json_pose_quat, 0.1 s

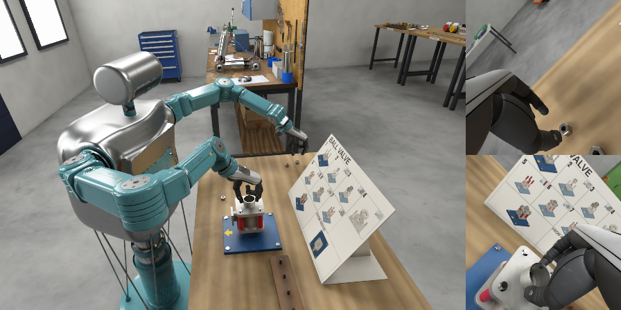R 477 -26 155, 0 0 -100, 94 35 0, 19, tips 16 23 124, 16 71 125, 6 44 63. L 581 468 60, 0 0 -100, -95 -30 0, 16, tips 15 -25 124, 15 -69 125, 6 -43 74. Base. Camera 675 -712 740, -29 81 -51, 95 31 -5
{"right": {"position": [0.477, -0.026, 0.155], "rotation": [0.001, -0.569, -0.822, -0.001], "gripper": 0.019, "thumb": [0.016, 0.023, 0.124], "index": [0.016, 0.071, 0.125], "middle": [0.006, 0.044, 0.063]}, "left": {"position": [0.581, 0.468, 0.060], "rotation": [0.000, -0.808, 0.589, -0.001], "gripper": 0.016, "thumb": [0.015, -0.025, 0.124], "index": [0.015, -0.069, 0.125], "middle": [0.006, -0.043, 0.074]}, "base": [0.000, 0.000, 0.000]}

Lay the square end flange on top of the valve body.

{"right": {"position": [0.477, -0.026, 0.153], "rotation": [0.000, -0.569, -0.823, -0.002], "gripper": 0.004, "thumb": [0.017, 0.040, 0.120], "index": [0.018, 0.055, 0.121], "middle": [0.006, 0.044, 0.064]}, "left": {"position": [0.581, 0.468, 0.061], "gripper": 0.017, "middle": [0.006, -0.043, 0.075]}}
